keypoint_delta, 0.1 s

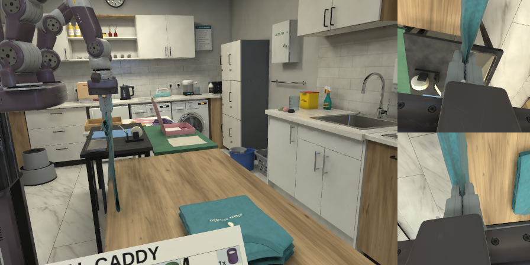R -329 146 957, -1 100 1, 95 1 30, 6. L -508 147 1552, 0 100 1, -96 0 -29, 6. Base. Camera 1346, -1 22 97, 100 4 0

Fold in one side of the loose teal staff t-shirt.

R514513504497500499506499502 L515514504502500501502500501 B500500500
